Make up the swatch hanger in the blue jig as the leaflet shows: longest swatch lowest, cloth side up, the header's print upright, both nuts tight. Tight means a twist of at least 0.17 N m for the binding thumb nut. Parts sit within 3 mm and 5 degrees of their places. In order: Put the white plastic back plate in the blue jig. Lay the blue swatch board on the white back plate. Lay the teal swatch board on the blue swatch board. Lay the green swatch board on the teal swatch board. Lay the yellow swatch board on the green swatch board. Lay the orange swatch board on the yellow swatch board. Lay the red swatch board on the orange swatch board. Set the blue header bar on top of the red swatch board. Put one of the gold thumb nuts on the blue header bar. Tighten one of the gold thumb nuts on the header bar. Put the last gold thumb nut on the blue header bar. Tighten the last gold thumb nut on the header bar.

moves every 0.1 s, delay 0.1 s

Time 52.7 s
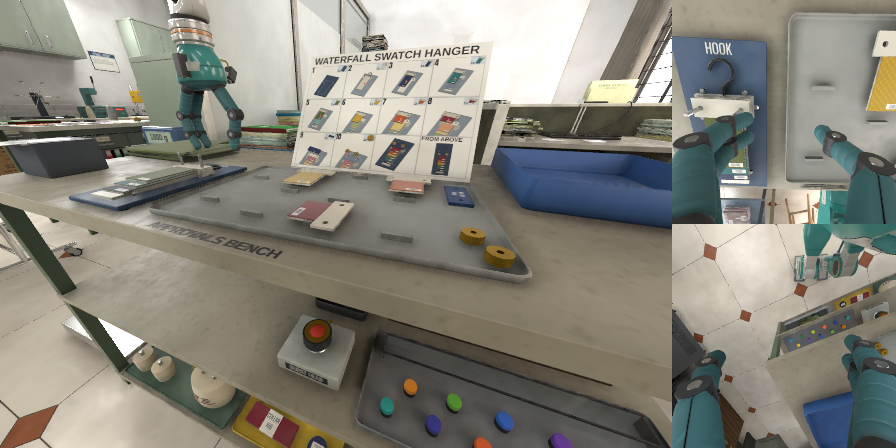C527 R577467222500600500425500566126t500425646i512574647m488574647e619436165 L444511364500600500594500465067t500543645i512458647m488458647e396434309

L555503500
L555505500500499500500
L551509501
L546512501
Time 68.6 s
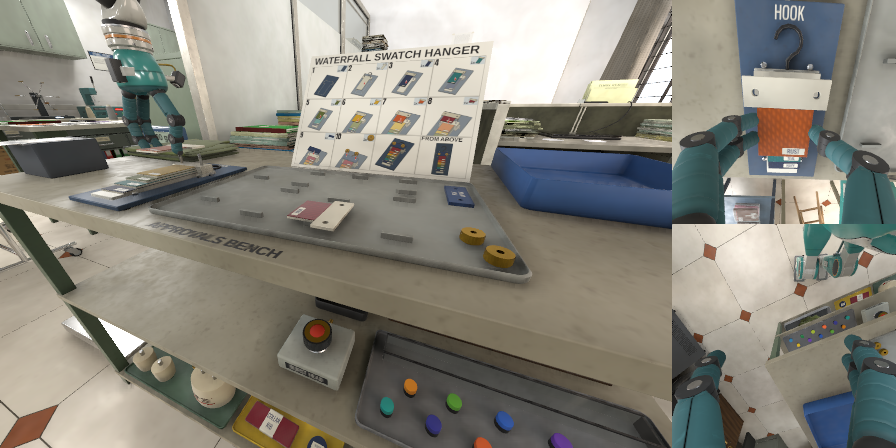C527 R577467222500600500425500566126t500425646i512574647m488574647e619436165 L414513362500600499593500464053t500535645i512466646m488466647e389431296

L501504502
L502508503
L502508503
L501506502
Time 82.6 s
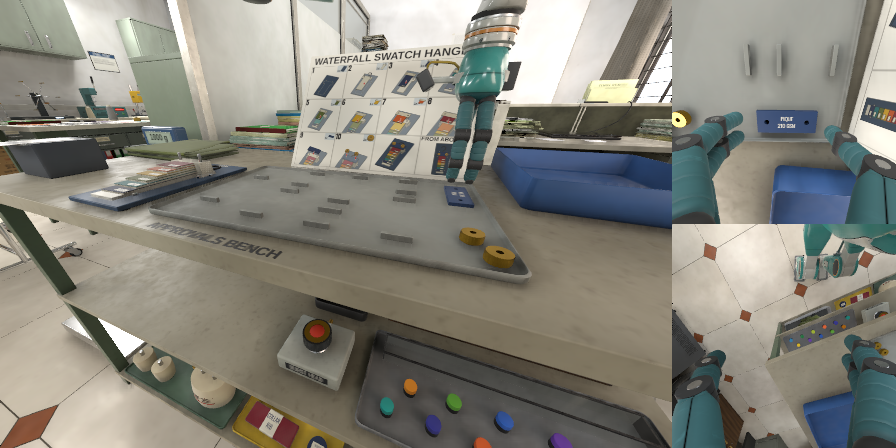C527 R577468222500600500425500566126t500425646i512574647m488574647e619436165 L550518340500600499534501594090t500554645i512447646m488447647e474455342

hold
L500500500501500500500
hold
L500500500500500500500
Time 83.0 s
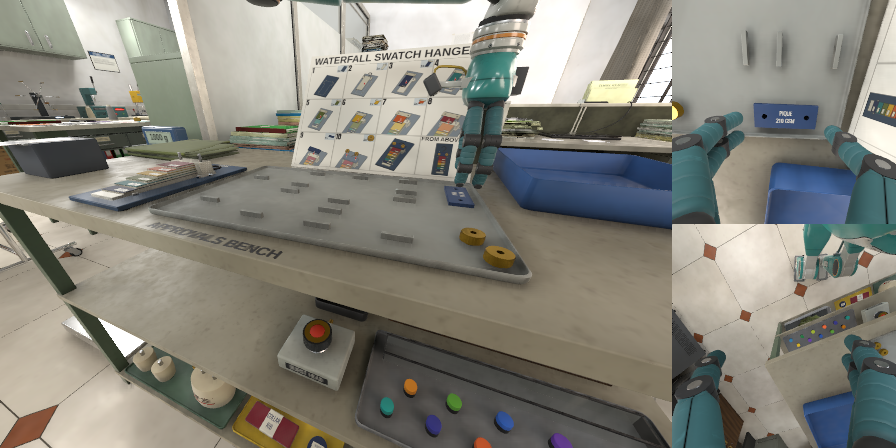C527 R577467222500600500425500566126t500425646i512574647m488574647e619436165 L552519339500600500533500595090t500554645i512447646m488447647e477456341

L499501501t500499500i500501500m500501500
L499509501
L500516500
L500517500
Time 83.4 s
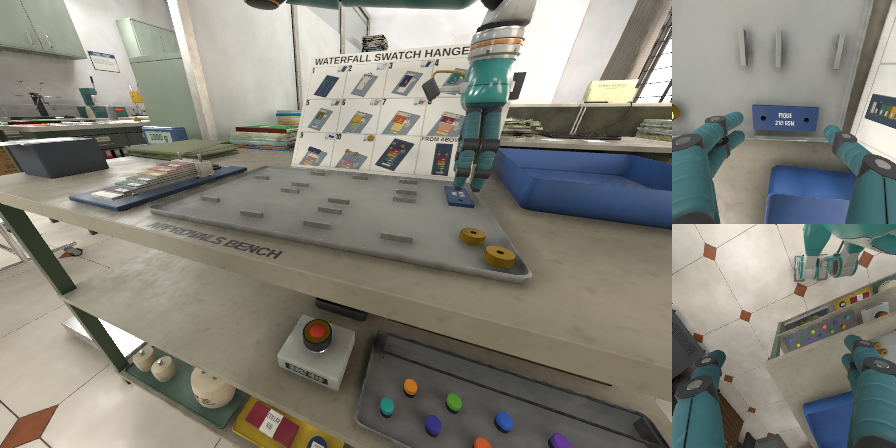C527 R577468222500600500425500566126t500425646i512574647m488574647e619436165 L551521339500600500533500595089t500553645i512448646m488448646e477457341

L500514500
L500510500
L500506500
L500503500
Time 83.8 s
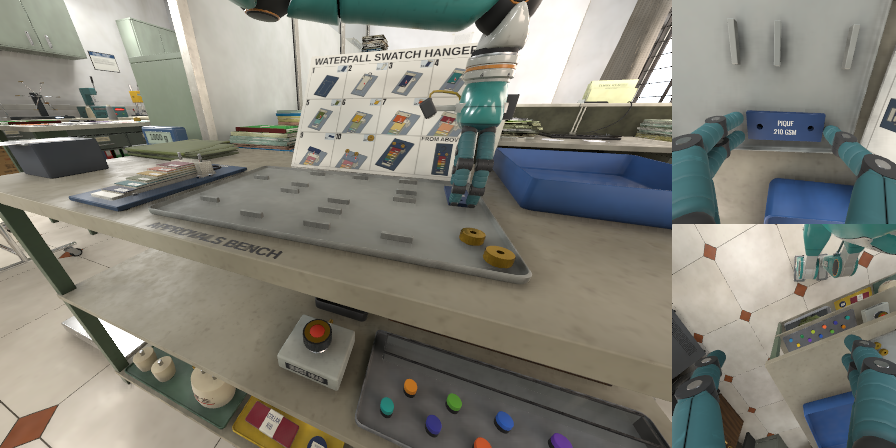C527 R577468222500600500425500566126t500425646i512574647m488574647e619436165 L551527340500600500533500595088t500553645i512448646m488448647e477460341

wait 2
Lt500496500i500505500m500504500
Lt500495500m500505500
Li500505500m500505500
Lt500501500i500501500m500501500
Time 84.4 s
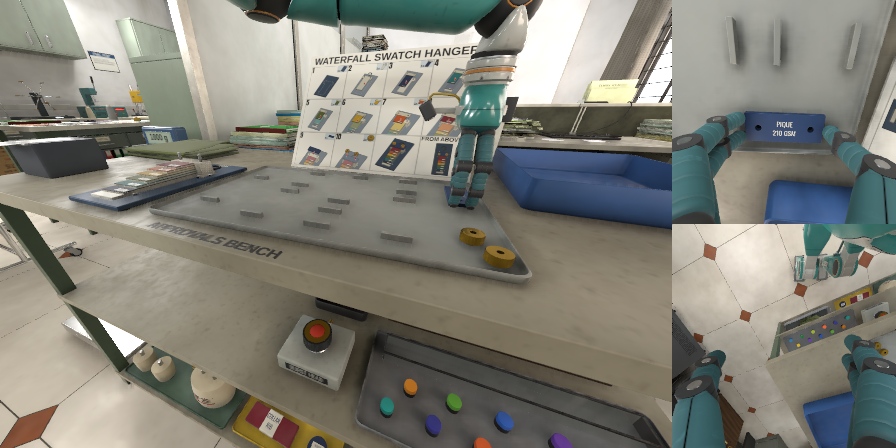C527 R577468222500600500425500566126t500425646i512574647m488574647e619436165 L551527339500600500533500595085t500552645i512450646m488449646e477460341

Lt500495500i500505500m500504500
hold
Lt500494500i500506500m500505500
Lt500494500m500505500
Li500506500m500505500
Lt500494500m500506500
Lt500494500i500506500m500506500
Lt500493500i500507500m500507500
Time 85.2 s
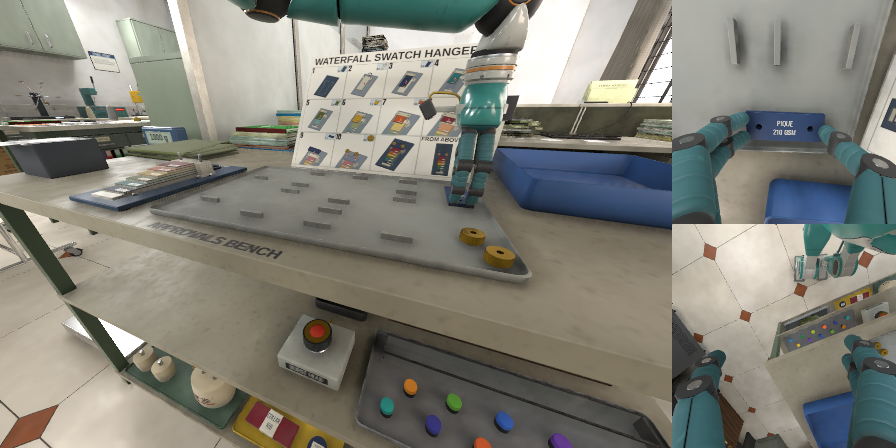C527 R577468222500600500425500566126t500425646i512574647m488574647e619436165 L551527339500600500533500595075t500547645i512455646m488454646e477460342

Lt500491500i500509500m500508500
L500501501t500491500i500509500m500509500
L500490501t500491500i500509500
L498477501500501500500t500490499i500510500m500509500
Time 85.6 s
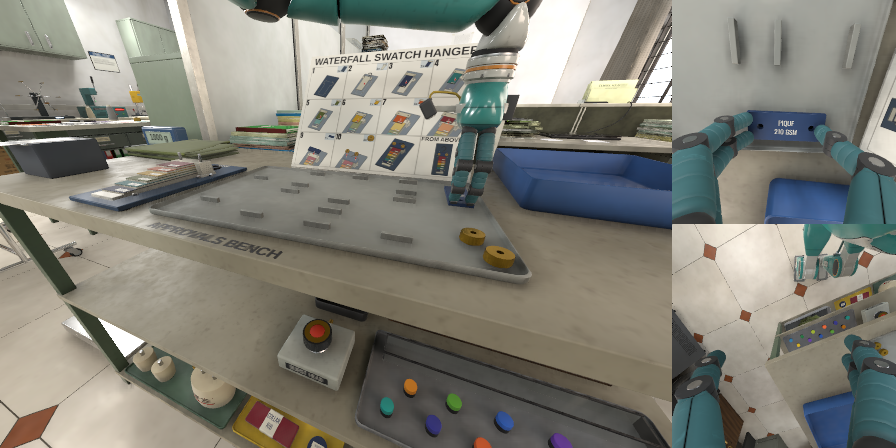C527 R577468222500600500425500566126t500425646i512574647m488574647e619436165 L551527340500600500533500595067t500543645i512458646m488458646e477460342

L492461501500503500500t500488498i500510499m500509499
L482455504500506500500t500487498m500510499
L462469509500513500500t500486499i500511499m500511499
L444487514500519500500
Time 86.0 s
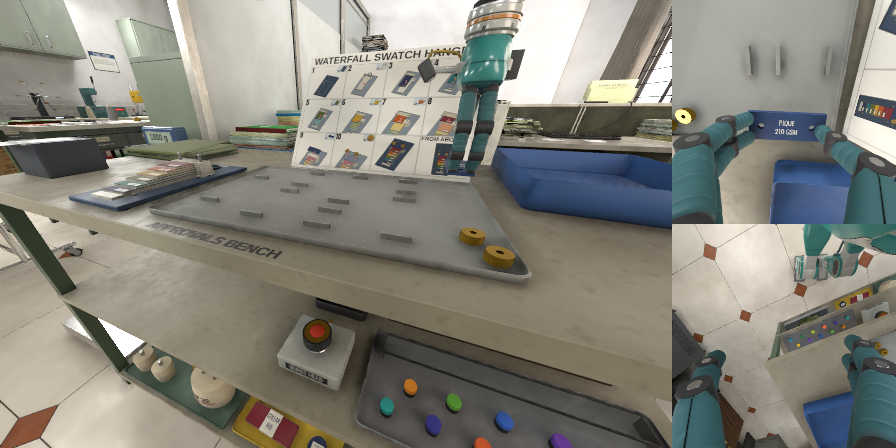C527 R577468222500600500425500566126t500425646i512574647m488574647e619436165 L548512340500600500537500593067t500543645i512459647m488459647e473453342

L434498517500522500500t500484498i500513498m500512498e436490503
L435500517500523500500
L435501516499523501500
L434501516500523501500
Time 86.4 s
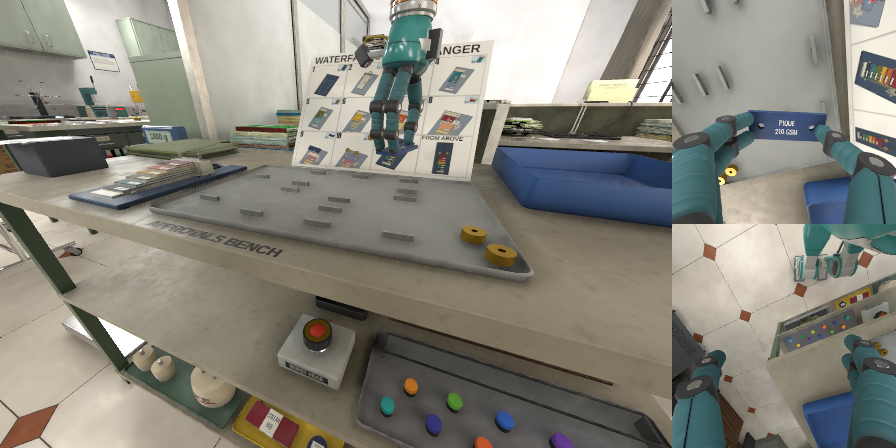C527 R577467222500600500425500566126t500425646i512574647m488574647e619436165 L522508347501600500564499577067t500543646i512459647m488459647e446448343

L434501516500523500500
L434501516500523500500
L434501516500523501500
L435500516500523501500
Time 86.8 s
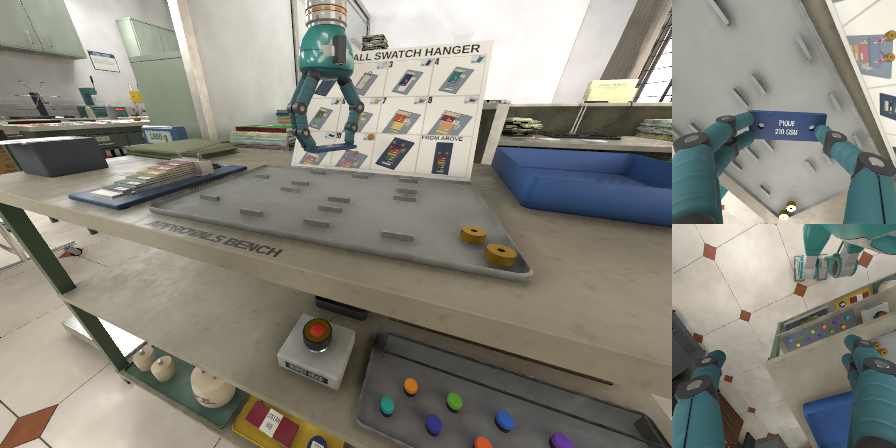C527 R577467222500600500425499566126t500425646i512574647m488574647e619436165 L496509353501600500584499555067t500543646i512459647m488459647e420444334

L435500517500523500500
L436501517500523500500
L435501516500523501500
L435501516500523501500e477489471
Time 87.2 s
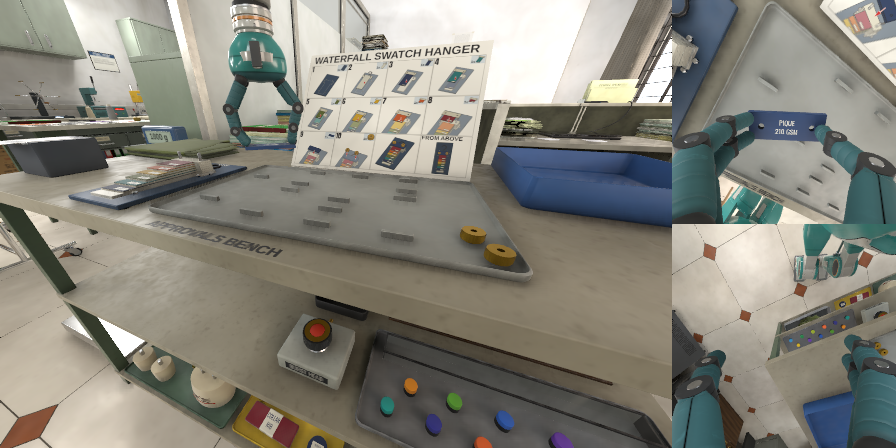C527 R577467222499600500425500566126t500425646i512574647m488574647e619436165 L467509360501600500597499523067t500543646i512459647m488459647e403437319

L435501517500523500500e481493475
L436501517500523500500e485494478
L442501514500521500500e490496483
L450501513500518500500e493498488
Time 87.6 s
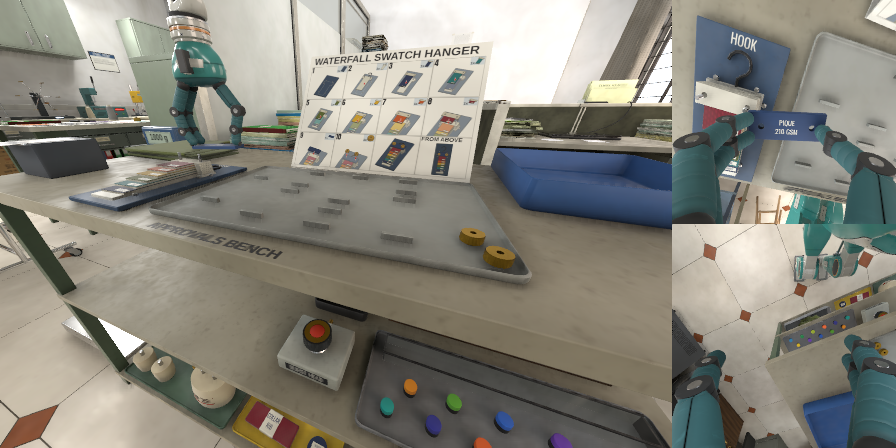C527 R577468222500600500425500566126t500425646i512574647m488574647e619436165 L435510367500600500599500485067t500543646i512459647m488459647e394433307

L463502510500514501500
L476503506500509501500
L488503503500505501500
hold
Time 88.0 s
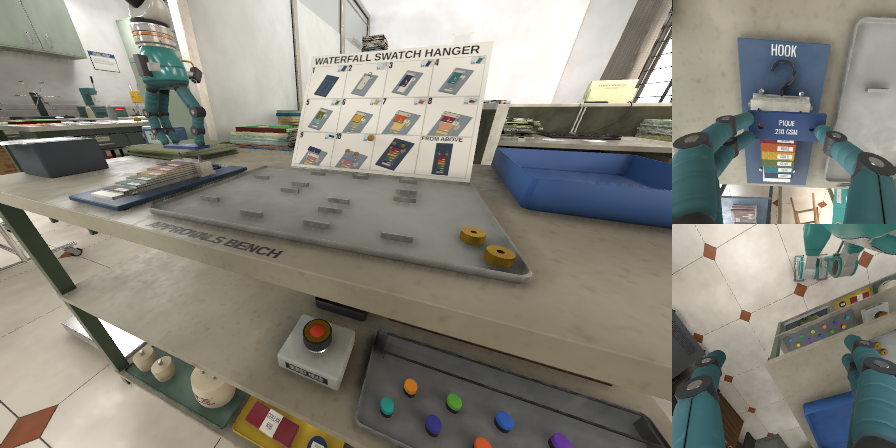C527 R577467222500600500425500566126t500425646i512574647m488574647e619436165 L418511371500600499594500465067t500543646i512459647m488459647e392432304

hold
hold
hold
L502502503500499501500
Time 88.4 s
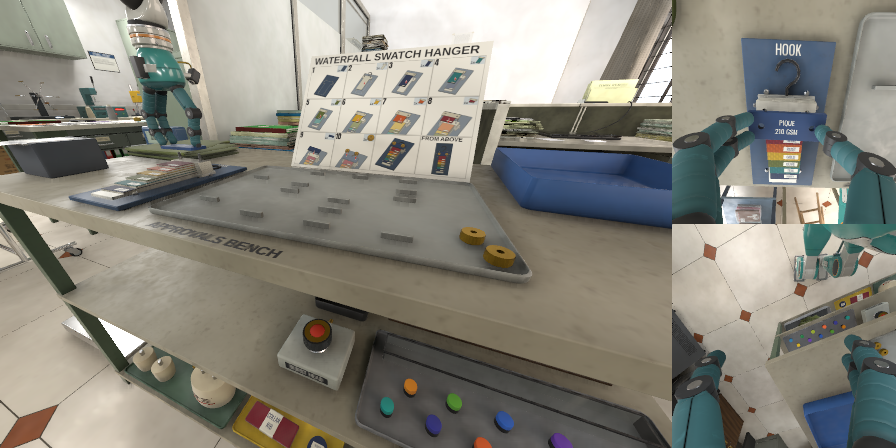C527 R577467222500600500425500566126t500425646i512574647m488574647e619436165 L417511371499600499593500464067t500543646i512459647m488459647e392432304

L503505506499499502500
L503506505
L501505503
L500505501
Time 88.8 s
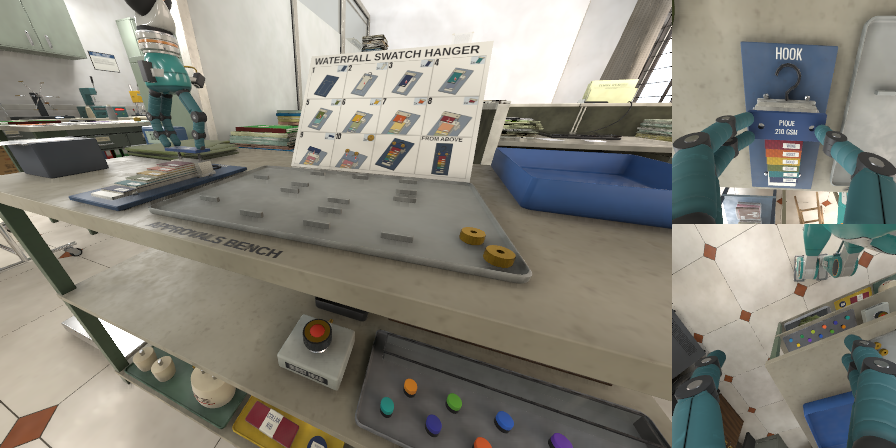C527 R577467222500600500425500566126t500425646i512574647m488574647e619436165 L418513373498600498594502465067t500543646i512459647m488459647e394433307

L500505500
L500504500
hold
hold
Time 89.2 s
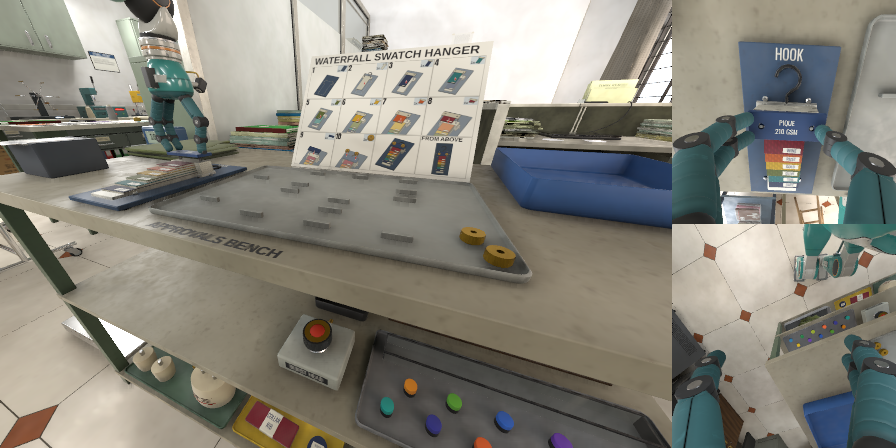C527 R577467222500600500425500566126t500425646i512574647m488574647e619436165 L418515373497600498594502465067t500543646i512459647m488459647e394433307

hold
L500502500
L500505500
L500506500
L500505500
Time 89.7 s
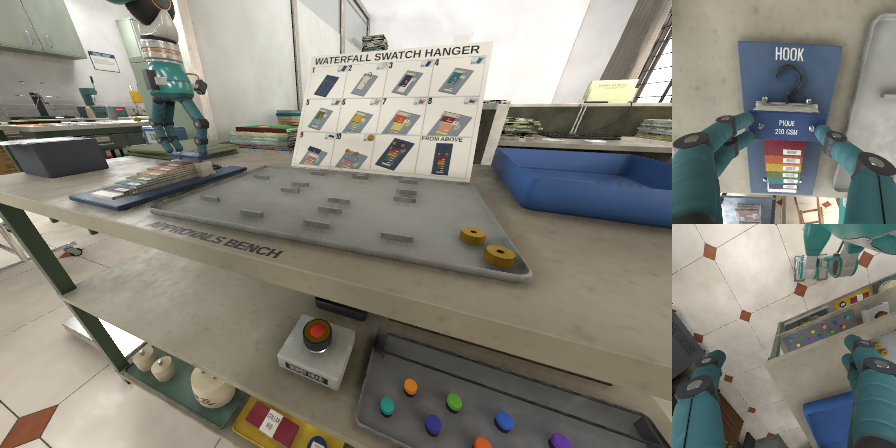C527 R577467222500600500425500566126t500425646i512574647m488574647e619436165 L418516373497600499594502465067t500543646i512459647m488459647e394433308

hold
hold
hold
Lt500485499i500511500m500511500
Lt500495502i500500502m500500502
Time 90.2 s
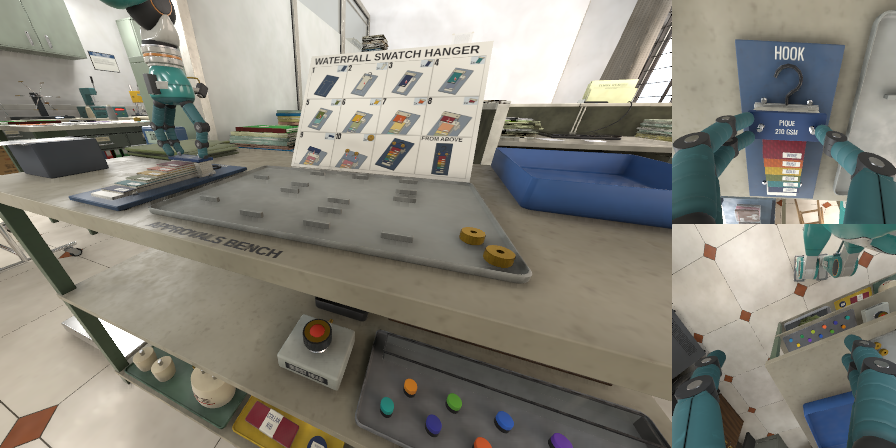C527 R577467222500600500425500566126t500425646i512574647m488574647e619436165 L418517373498600499594502465067t500543646i512459647m488459646e395434308

Lt500514504i500486503m500484503
Lt500528501i500471500m500475501
Lt500532498m500471498
Lt500521496
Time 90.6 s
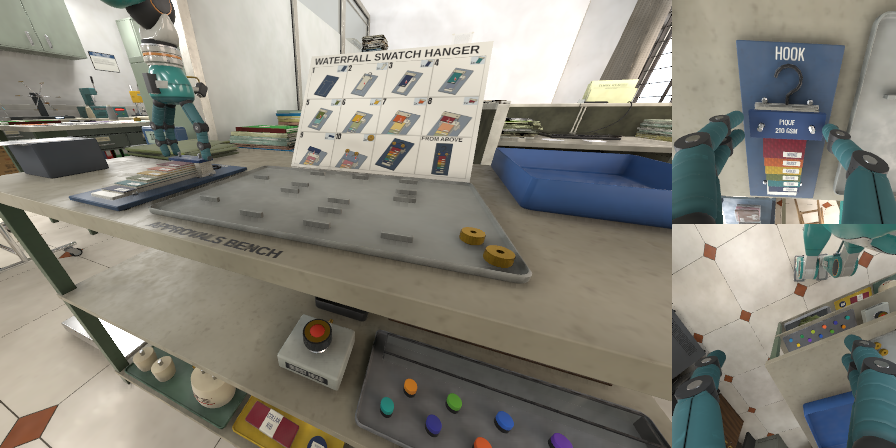C527 R577467222500600500425500566126t500425646i512574647m488574647e619436165 L418517373498600499594502465102t500560649i512441650m488442650e395434308

Lt500509497i500490498m500489498
Lt500504499m500495499
Lt500502499
hold
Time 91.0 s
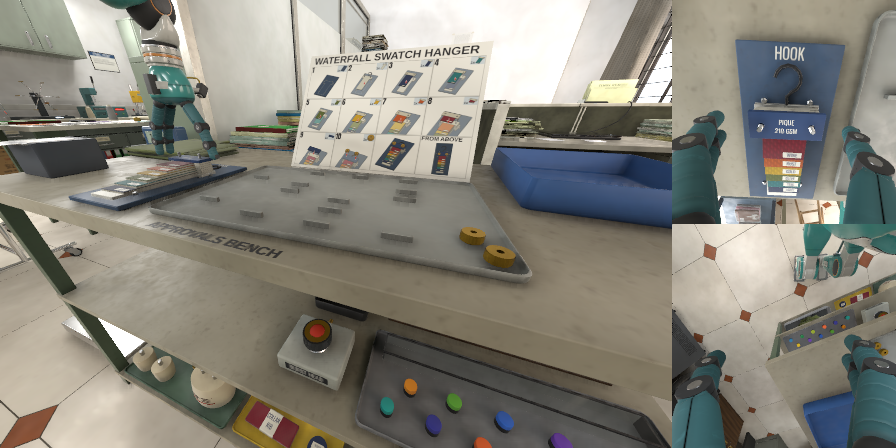C527 R577467222500600500425500566126t500425646i512574647m488574647e619436165 L418517373497600499593502465126t500575646i512426647m488426647e395434308

L501494499t500491500i500508500m500508500
L502484498501500498500t500488500i500512500m500512500
L513482492502497497500t500488500m500511500
L531490482501493499500t500491499i500510499m500510499
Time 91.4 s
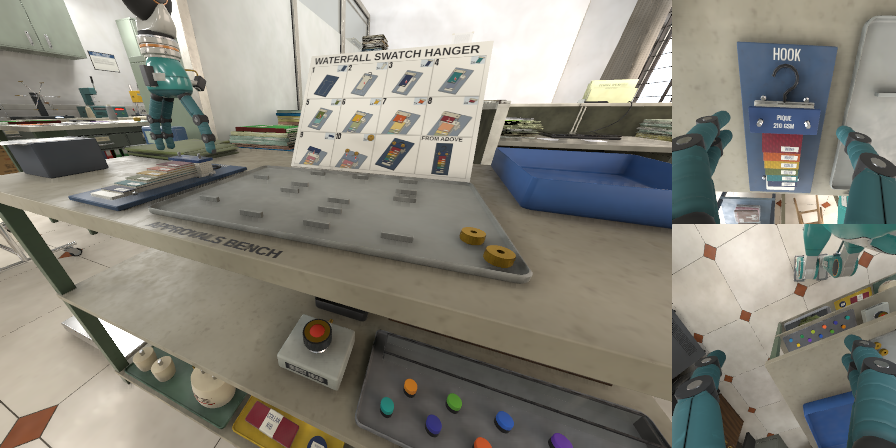C527 R577467222500600500425500566126t500425646i512574647m488574647e619436165 L419514373499600499593501465118t500568646i512433647m488433647e394433306

L545499473500490500500t500493500i500510500m500511500e499500499
L553502468500488500500t500494500i500511500m500511500e501502503
L555503467500487500500t500494500i500512500m500512500e505502508
L555503467499487500500t500494500i500511499m500511498e509503514
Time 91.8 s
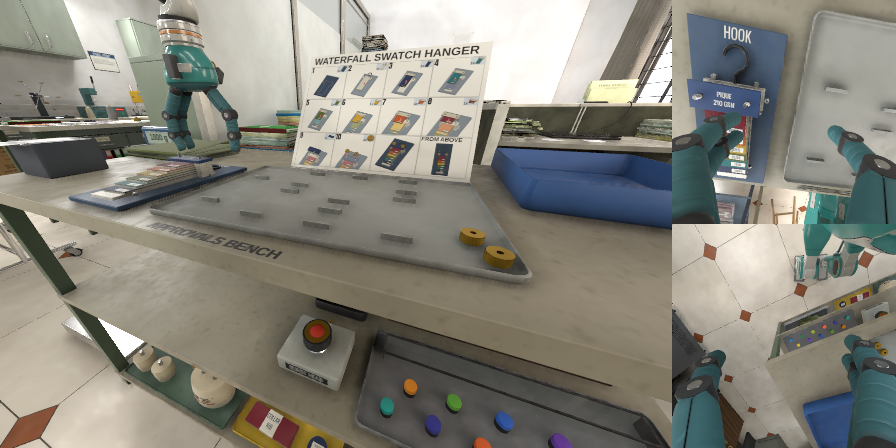C527 R577468222500600500425500566126t500425646i512574647m488574647e619436165 L440512361500600501598501480093t500557646i512447647m488448647e393432305

L555503467499487500500t500493500i500511495m500511494e512506519
L555502467500487499500t500492500i500512489m500512488e515509523
L555503467500487499500t500492499i500513485m500512486
L556503467499487500500t500491495i500511488m500511489
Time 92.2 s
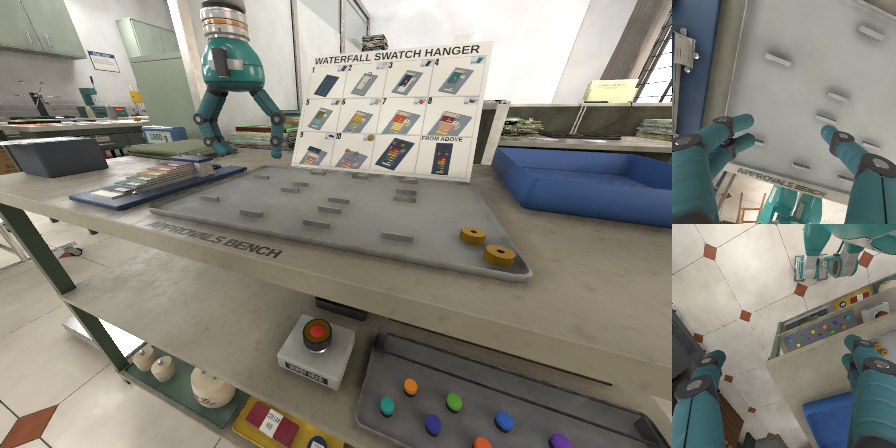C527 R577467222500600500425500566126t500425646i512574647m488574647e619436165 L464513347500600501600500499069t500549646i512463640m488463639e398435313

L555503467499487500500t500491491i500510493m500510494
L555502468500487499500t500490488i500503498m500503498
L556503467500487499500t500489488i500505500m500505500
L556503466500486500500t500490492m500503500e557518534
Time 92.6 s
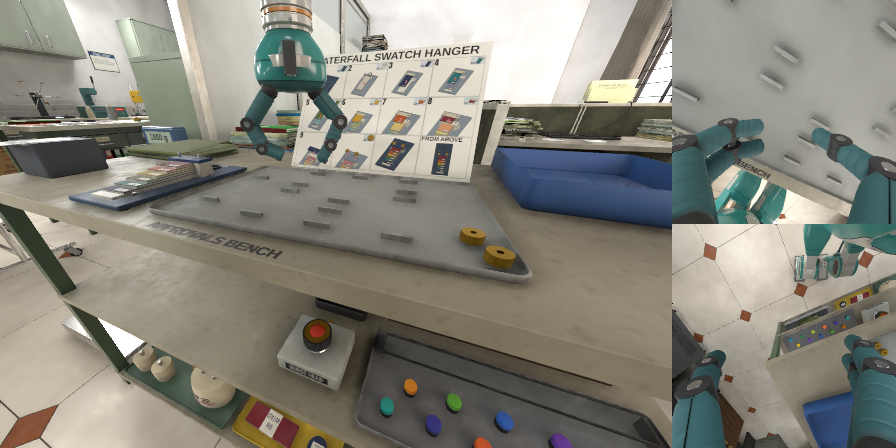C527 R577467222500600500425500566126t500425646i512574647m488574647e619436165 L488514333500600501598500518047t500536636i512473631m488473630e412441328

L555502468500486500500t500492496e562518529
L556502467500487500500t500494499e568516523
L556504467499487499500t500504503i500502499m500502499
L555506468499487499500t500498500i500501500m500501500
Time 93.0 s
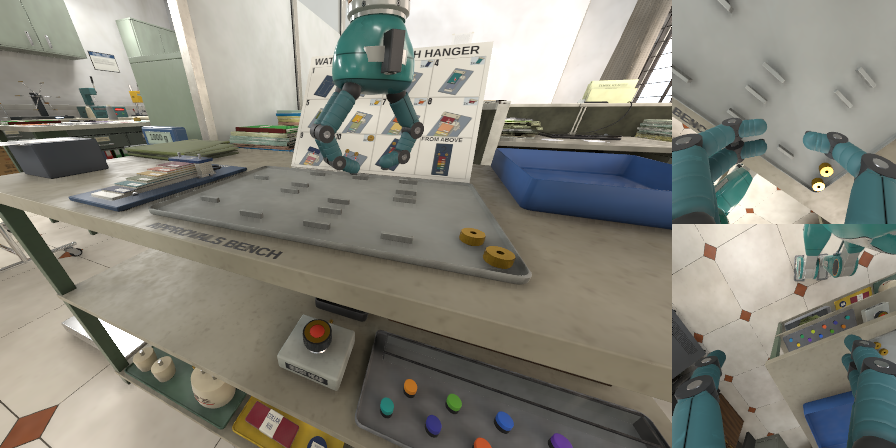C527 R577467222500600500425500566126t500425646i512574647m488574647e619436165 L513516319499600500593500537034t500527630i512476631m488476631e439449341

L551510470500488500500
L543516474500490500500
L533516480500493499500
L522513487500495499500
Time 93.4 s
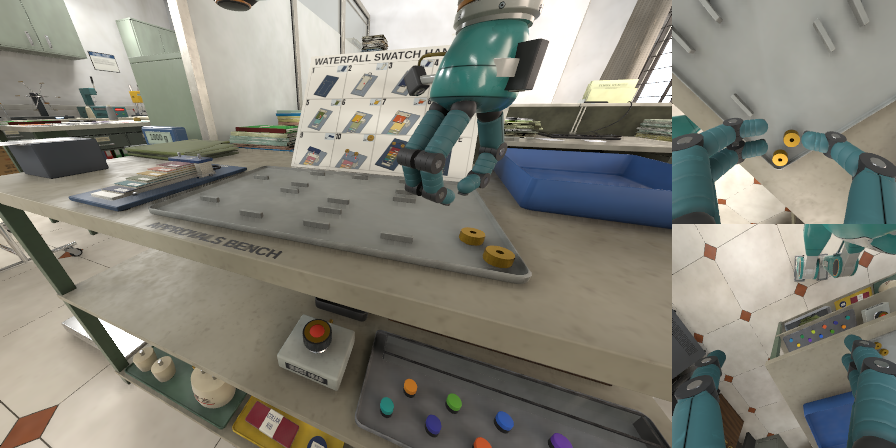C527 R577468222500600500425500566126t500425646i512574647m488574647e619436165 L534521306499600500586501551032t500526630i512476631m488477630e467457343

L512508493500497499500
L505504497
hold
hold
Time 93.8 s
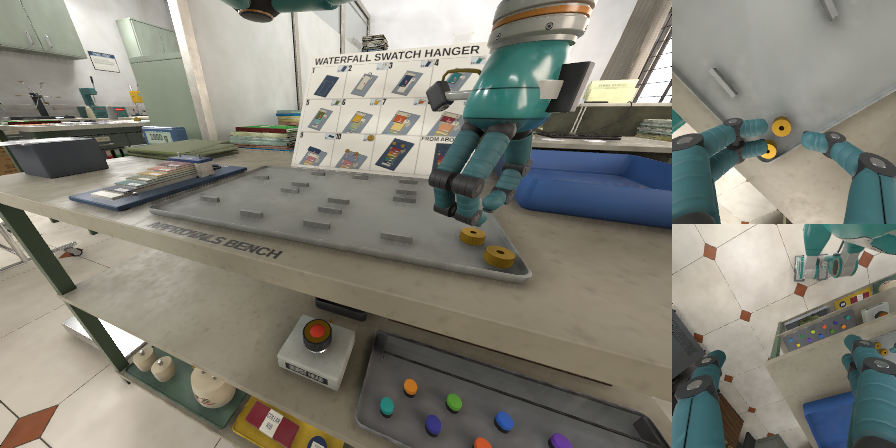C527 R577467222500600500425500566126t500425646i512574647m488574647e619436165 L538524304500600500584500555032t500526630i512476631m488477631e474460342

hold
L500508498t500499500e501500500
L500515497
L500516498
L499513499
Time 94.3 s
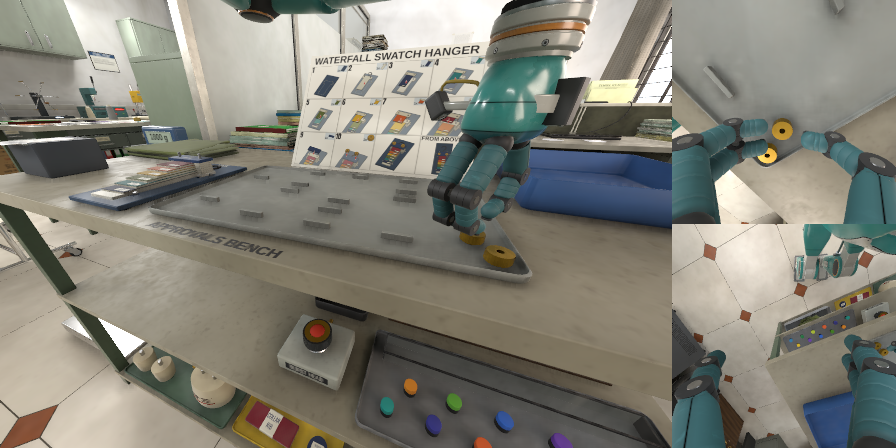C527 R577467222500600500425500566126t500425646i512574647m488574647e619436165 L538527303500600500584500555032t500525630i512476631m488477631e475460342

L499509500
L500506500
hold
hold
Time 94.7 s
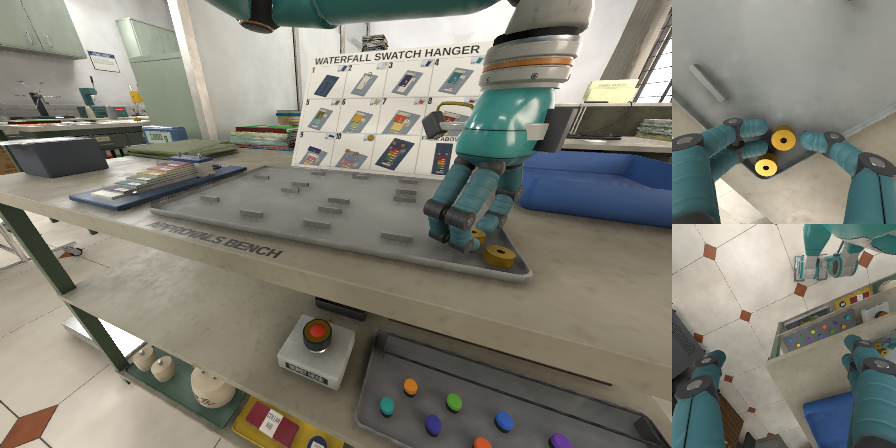C527 R577467222500600500425500566126t500425646i512574647m488574647e619436165 L538531303500600500584500554031t500525630i512476631m488477631e475463342

Lt500496500i500504500m500504500
Lt500495500i500505500m500505500
Li500505500m500505500
Lt500497500i500505500m500505500
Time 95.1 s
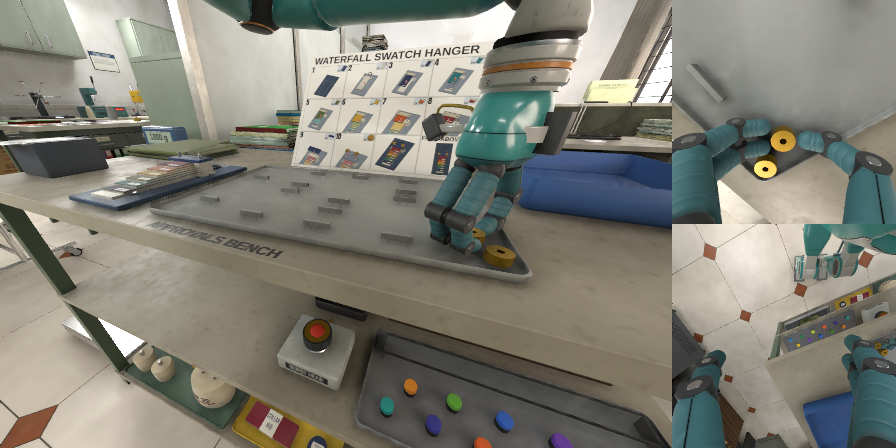C527 R577467222500600500425500566126t500425646i512574647m488574647e619436165 L538531303500600500584500554024t500521630i512480631m488480631e475463342

Lt500498500i500505500m500505500
Lt500497500
Lt500501500i500501500m500501500
Lt500497497i500503498m500503498
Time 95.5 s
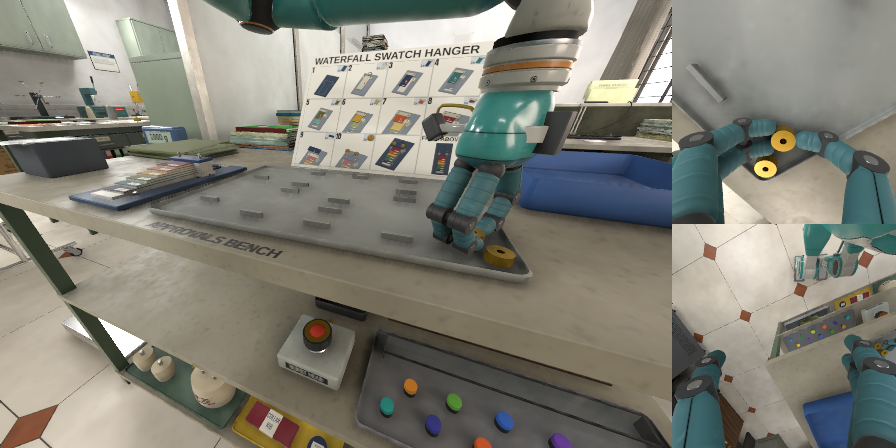C527 R577467222500600500425500566126t500425646i512574647m488574647e619436165 L538531303500600500584500554019t500519630i512484631m488484631e475463342

Lt500492495i500506496m500507496
Lt500490494i500508496m500508496
Lt500492496i500506497m500507497
Lt500492497i500507498m500508497
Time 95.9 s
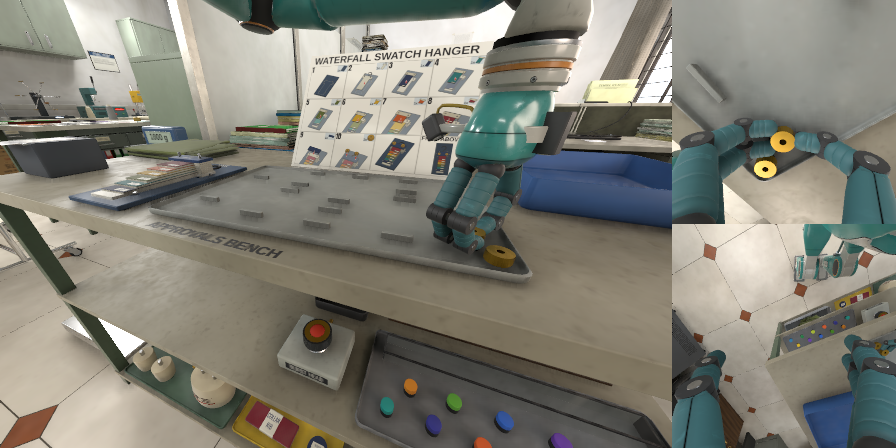C527 R577467222500600500425500566126t500425646i512574647m488574647e619436165 L538531303500600500584500554015t500518628i512486630m488485630e475463342

Lt500494498i500505498m500506498
Lt500495499i500505499
Lt500496498i500504498m500505498
L500498500t500496499i500503499m500504499
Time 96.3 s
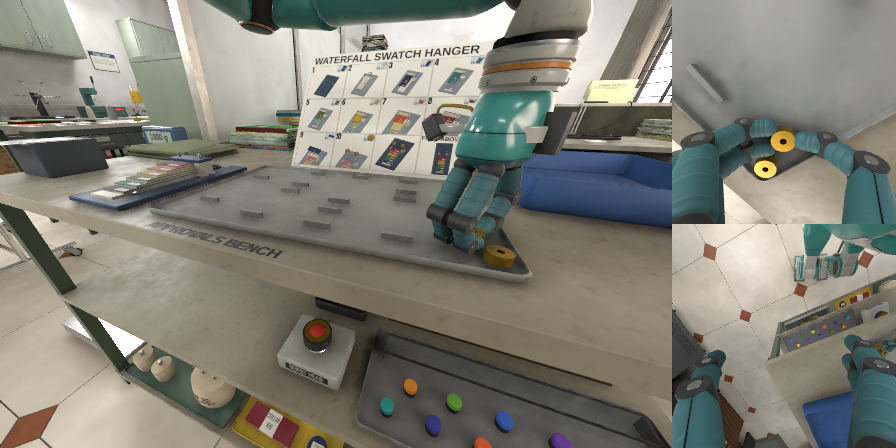C527 R577467222500600500425500566126t500425646i512574647m488574647e619436165 L538531303500600500584500554016t500518629i512486630m488485630e475463342

L500488500t500497499
L499476501500499500500m500503499
L494464504500495500500i500502499
L486458508500489500500
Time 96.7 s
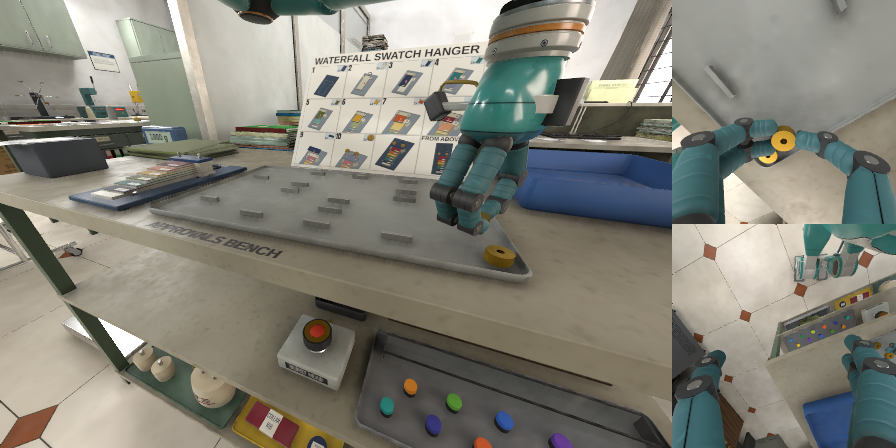C527 R577467222500600500425500566126t500425646i512574647m488574647e619436165 L538524303500600500583500556016t500519630i512486630m488485631e474460342

L471470518500477500500t500497498
L456487527500466501500
L449498532499461501500e437486500
L450500532500460500500m500503498
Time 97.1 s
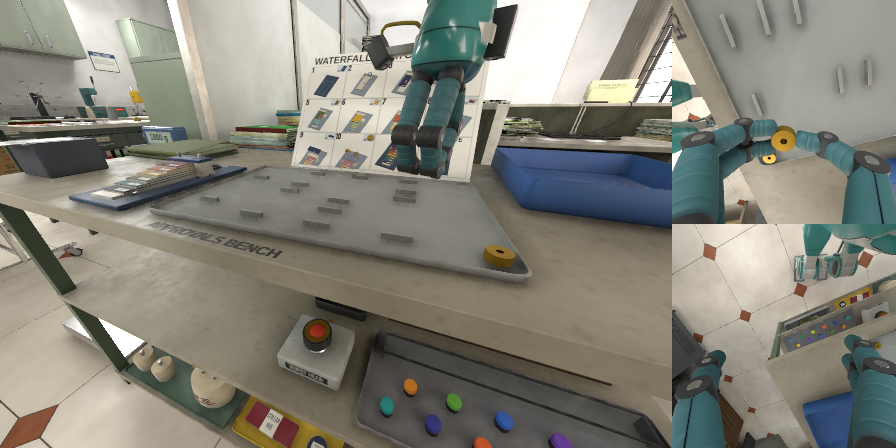C527 R577467222499600500425500566126t500425646i512574647m488574647e619436165 L523514312500600500556500583017t500519629i512486630m488485631e459453344

L449501531500460500500
L449501531500460501500t500496498i500503499m500504498
L449501532500460501500
L450501531500460500500
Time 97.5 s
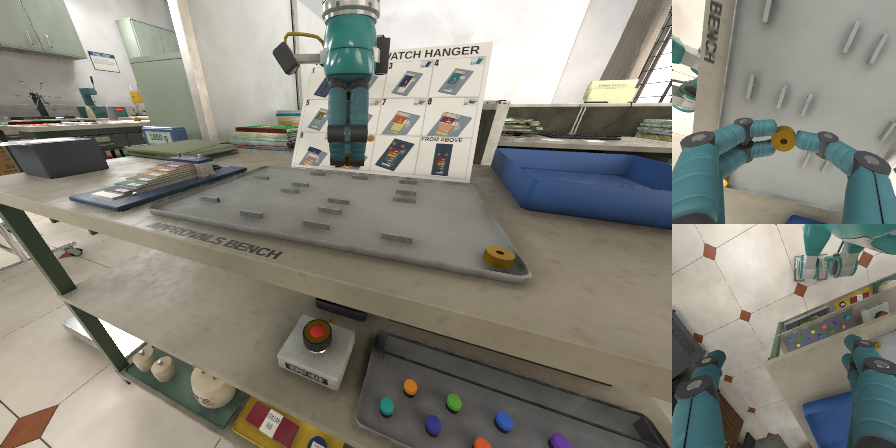C527 R577468222500600500425500566126t500425646i512574647m488574647e619436165 L501514326500600500498500600017t500519629i512486630m488485630e431447339

L450500531500460500500
L450500532500460501500
L450501532500461501500
L450501532500461500500
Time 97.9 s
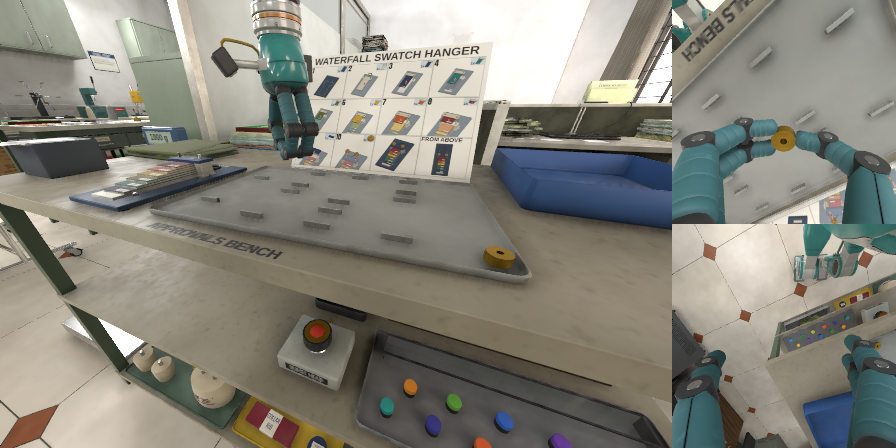C527 R577468222500600500425500566126t500425646i512574647m488574647e619436165 L479515339500600500442500581016t500519629i512486631m488485630e409440326

L450500532500460500500e474489471
L451500531500461500500
L451501532500461500500
L450501532500460501500
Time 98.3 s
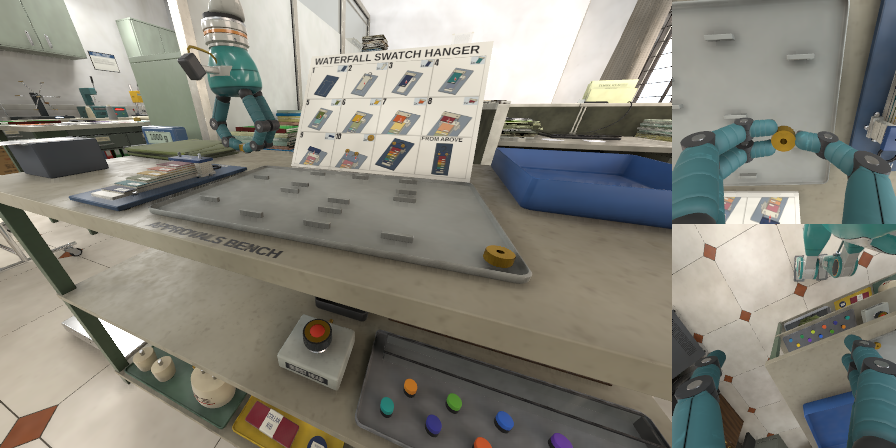C527 R577467222500600500425500566126t500425646i512574647m488574647e619436165 L457515353501600500406501534016t500519629i512486631m488485630e398435313

L449500532500460501500
L451501531500461501500e495498492
L456501528500465500500e497501496
L463501524501471500500e499501499
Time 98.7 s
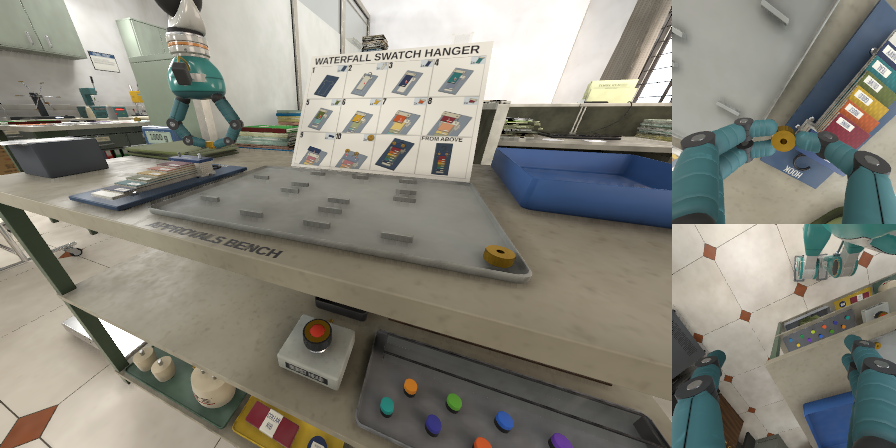C527 R577467222500600500425500566126t500425646i512574647m488574647e619436165 L435515366500600499403500475016t500519629i512486631m488485630e395432308

L472503517501478501500
L483504511500486501500
L492502505500493500500
hold
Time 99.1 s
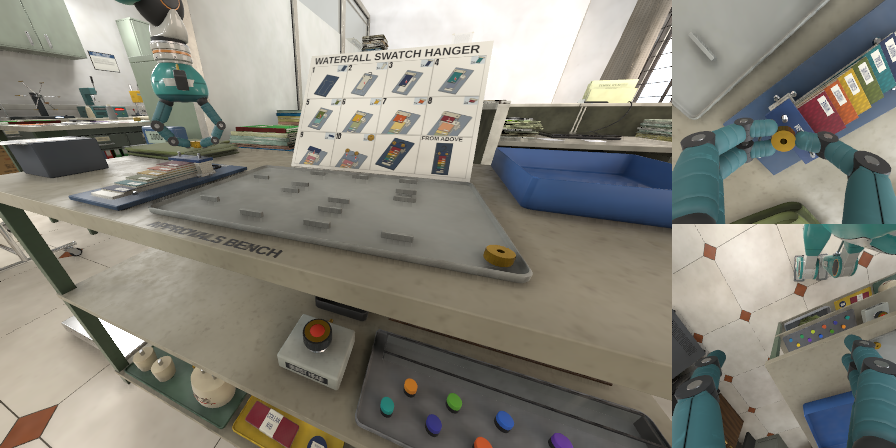C527 R577467222500600500425500566126t500425646i512574647m488574647e619436165 L424516373500600500414500448016t500519629i512486631m488485630e395433308

L500500500
hold
hold
L502502497
L504503493
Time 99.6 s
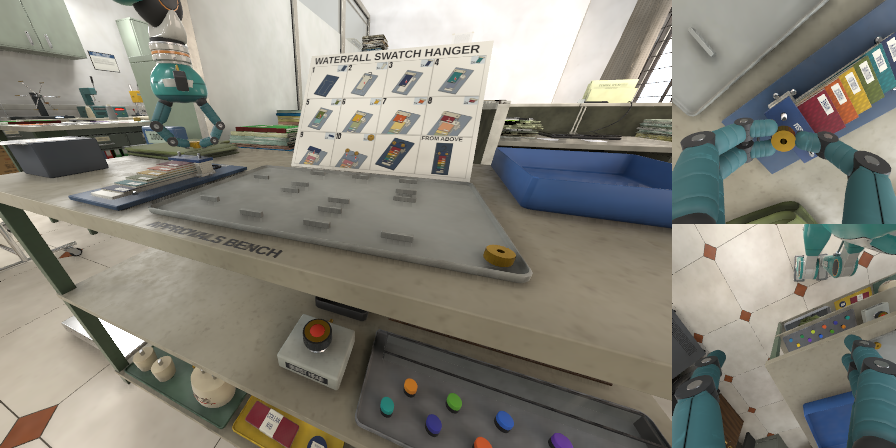C527 R577467222500600500425500566126t500425646i512574647m488574647e619436165 L424516373500600500415500448016t500519629i512486631m488485630e395432308

L504504493
L503505495
L502505497
L501505499
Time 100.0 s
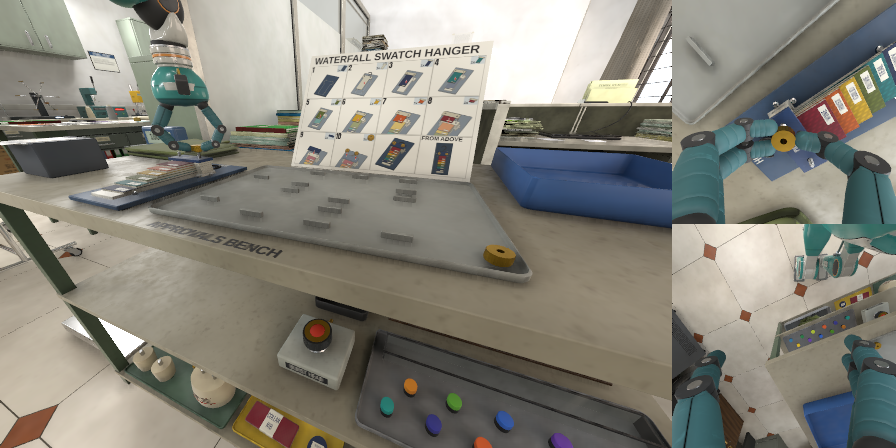C527 R577467222500600500425500566126t500425646i512574647m488574647e619436165 L425518371500600500415500448016t500519629i512486631m488485630e395432308

L500503500
hold
hold
L500500500500523500500
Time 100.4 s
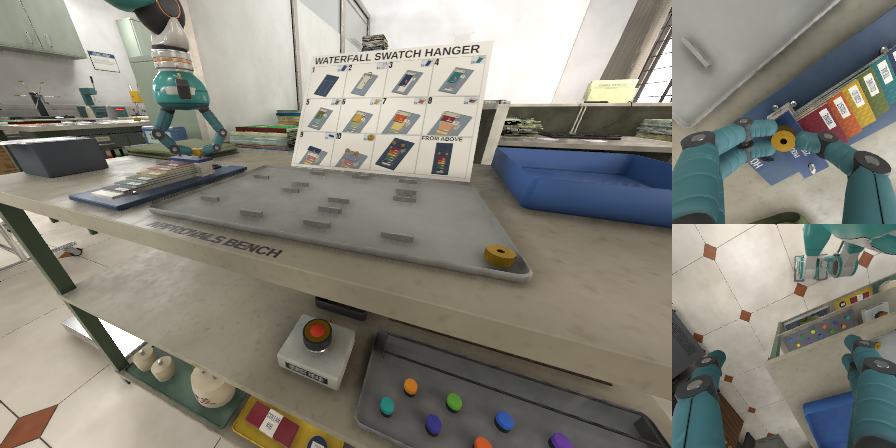C527 R577467222500600500425500566126t500425646i512574647m488574647e619436165 L426519370500600500415500448016t500519629i512486631m488485630e395432308

L500501500500547500500
L500502500500555500500e498504500
L500502500500556500500
L500500500501557500500
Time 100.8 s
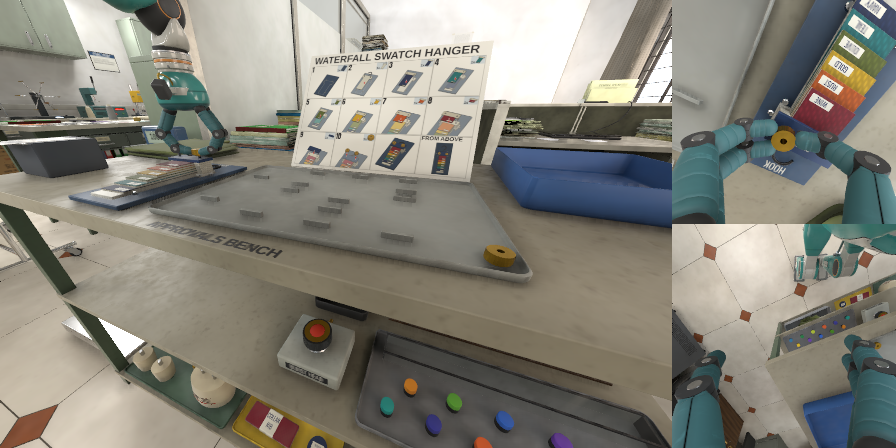C527 R577467222500600500425500566126t500425646i512574647m488574647e619436165 L425520370500600500400500499016t500519629i512486631m488485630e395433308

L500500500501556500500
L500500501500556500500e498504500
L500500501500557500500
L500500500500556500500
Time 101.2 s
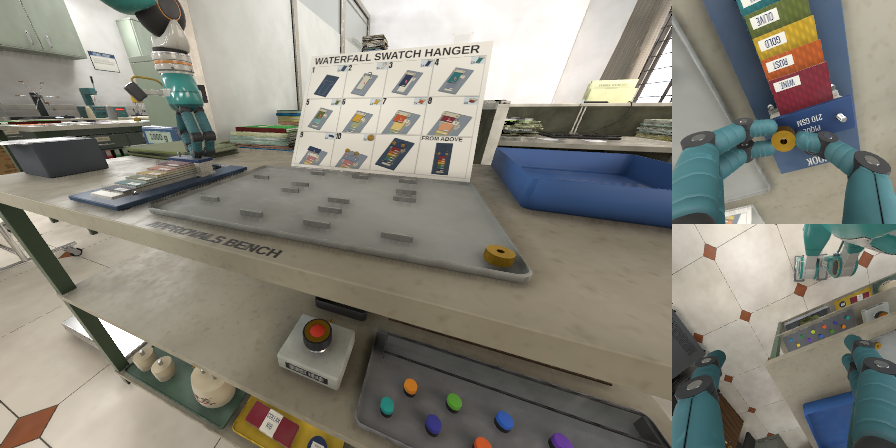C527 R577467222500600500425500566126t500425646i512574647m488574647e619436165 L425520370500600500433500574016t500519629i512485631m488485630e394434308

L500500500500556500500
L500500500500557500500e498504500
L501500500500556500500
L501500500501556499500
